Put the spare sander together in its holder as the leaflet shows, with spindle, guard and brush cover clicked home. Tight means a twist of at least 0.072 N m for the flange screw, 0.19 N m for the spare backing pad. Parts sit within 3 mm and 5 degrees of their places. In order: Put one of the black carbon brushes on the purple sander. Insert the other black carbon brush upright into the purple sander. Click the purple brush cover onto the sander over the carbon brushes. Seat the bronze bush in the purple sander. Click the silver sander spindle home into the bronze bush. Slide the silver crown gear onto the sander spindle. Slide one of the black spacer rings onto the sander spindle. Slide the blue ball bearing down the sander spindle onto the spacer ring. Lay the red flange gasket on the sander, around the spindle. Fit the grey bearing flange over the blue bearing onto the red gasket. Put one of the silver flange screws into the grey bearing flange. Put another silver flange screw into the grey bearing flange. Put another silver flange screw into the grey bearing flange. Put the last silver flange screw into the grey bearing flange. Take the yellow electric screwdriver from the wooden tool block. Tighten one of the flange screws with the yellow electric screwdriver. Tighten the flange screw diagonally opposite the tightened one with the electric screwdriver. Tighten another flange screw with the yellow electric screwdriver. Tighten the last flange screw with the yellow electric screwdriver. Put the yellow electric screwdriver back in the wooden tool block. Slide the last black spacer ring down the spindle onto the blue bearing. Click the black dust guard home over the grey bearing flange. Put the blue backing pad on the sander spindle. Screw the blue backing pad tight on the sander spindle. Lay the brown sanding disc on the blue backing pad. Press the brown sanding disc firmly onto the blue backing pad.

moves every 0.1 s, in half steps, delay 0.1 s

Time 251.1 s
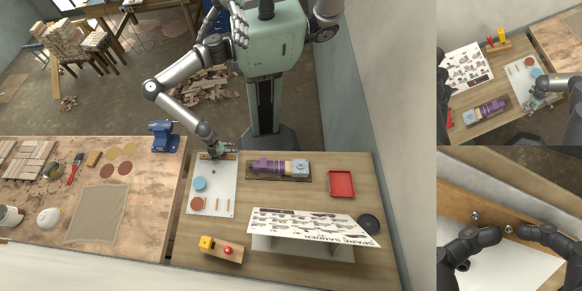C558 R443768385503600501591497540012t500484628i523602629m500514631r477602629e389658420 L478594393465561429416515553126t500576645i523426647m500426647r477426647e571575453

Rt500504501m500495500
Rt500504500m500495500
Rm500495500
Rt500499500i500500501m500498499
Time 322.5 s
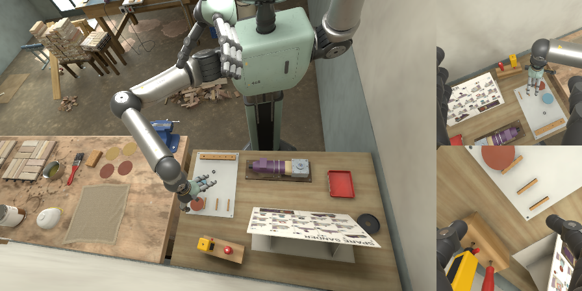C558 R427720316502600501567498574084t500445645i523602629m500546646r477603629e387626374 L474577347465561429416515553126t500576645i523426647m500426647r477426647e566558408

R509548609501540499500t500509498m500489487e460532559
R513554608501540499500t500509495m500490491e470536553
R517558601501538499500t500509492m500490495
R522568597501536499500t500509489m500490498
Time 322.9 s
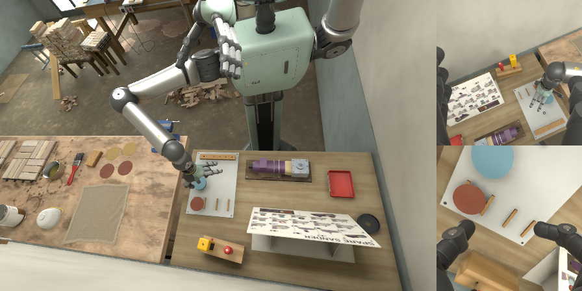C558 R428731340503600501587497549059t500454644i523602629m500531632r477603629e377634387 L473577347465561429417515553126t500576645i523426647m500426647r477426647e566559408

R524574590500534500500t500509487m500495499
R523580577501530499500t500510490m500495500
R519578559501524499500t500509494m500496500e500540503 Le496498498
R513570537500518500500t500507498
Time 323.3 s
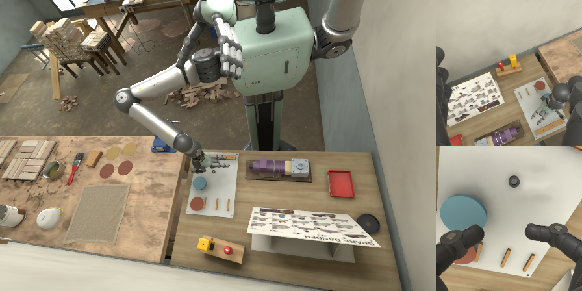C558 R432748359504600501597496526039t500467630i523602629m500523630r477603629e375642393 L474577347465561429416515553126t500576645i523426647m500426647r477426647e566559408

R509556522500512500500t500506500
R505536509500506500500t500507501
R501520504499504499500t500505501
R501510504t500504500
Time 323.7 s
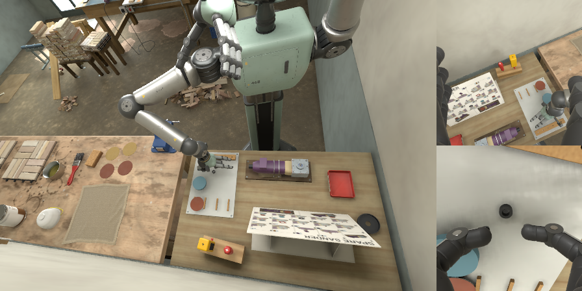C558 R434760364504600501599496516029t500473628i523602629m500520630r477603629e376648390 L473577347465561429416515553126t500576645i523426647m500426647r477426647e566558408

Rt500499500m500499500
Rt500503498i500498502m500493497r500498502
Rt500502500i500501500m500500501r500499500
Rt500503499i500499501m500497499
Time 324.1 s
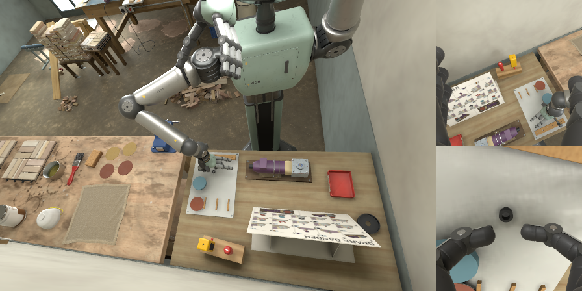C558 R434762364505600500599495515025t500477629i523602629m500519630r477603629e376648391 L473577347465561429417515553126t500576645i523426647m500426647r477426647e566558408

Rt500501501i500501499m500503502r500501499
R503498500r500504496
R501498499r500504496
Rr500504496
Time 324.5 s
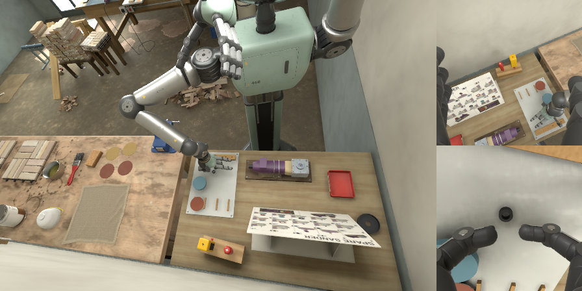C558 R434762364505600501599495515021t500479629i523602630m500517630r477599632e376648391 L473577347465561429416515553126t500576645i523426647m500426647r477426647e566558408

Rm500501500r500502498
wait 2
R500510503
R500522503500500503500
R500528503e506520492
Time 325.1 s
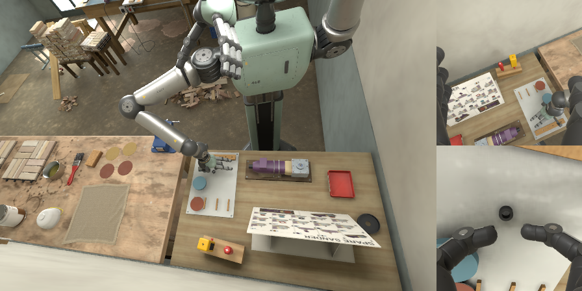C558 R434763364505600500599495515023t500479629i523603629m500519631r477599632e376649391 L473577347465561429416515553126t500576645i523426647m500426647r477426647e566558408

R501526501
R500522503
R503514503r500503498
R503506503
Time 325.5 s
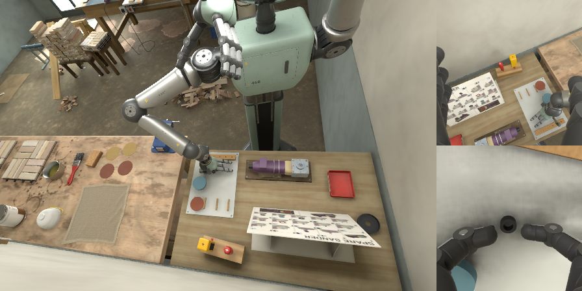C558 R434769364503600501599496515023t500479629i523603629m500519631r477599632e377652389 L473577347465561429416515553126t500576645i523426647m500426647r477426647e566558408

Rr500504496
hold
R501498501r500502498
Rt500502500m500498500
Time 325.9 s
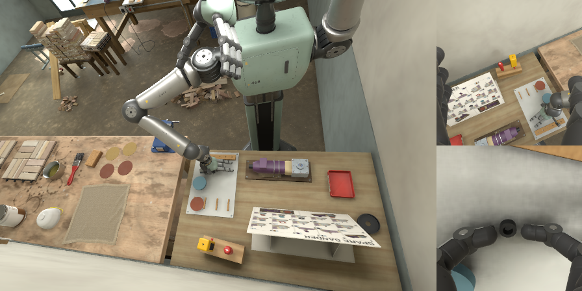C558 R434770364504600501599496515023t500479629i523603629m500519631r477602630e377653388 L473577347465561429416515553126t500576645i523426647m500426647r477426647e566558408

Rt500505500m500495500
Rm500495500
Rt500504500m500495500
Rt500504500m500495500
